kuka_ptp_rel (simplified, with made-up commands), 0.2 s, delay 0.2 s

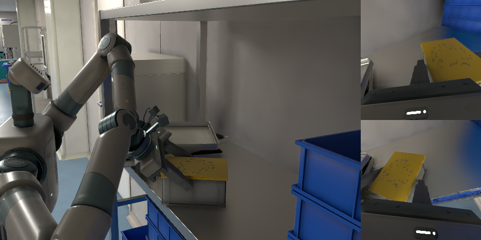R joints 78 69 -37 136 -96 92 69, 530 -326 76, 68 21 -71, -2 -96 -29, 0. L joints 142 -2 -121 121 48 -54 -49, 593 -155 70, 82 -36 -45, -37 -93 6, 0. Torso joints 817. Camera 359 -1184 479, 17 95 -25, 98 -17 0

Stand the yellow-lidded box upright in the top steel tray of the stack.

R: PTP_REL {A1 -0.50, A2 -1.13, A3 -0.72, A4 0.42, A5 -1.57, A6 0.13, A7 0.99}
R: GRIP(0.3)
L: PTP_REL {A1 -1.23, A2 -0.30, A3 0.19, A4 0.09, A5 -1.78, A6 -0.37, A7 0.85}
L: GRIP(0.4)
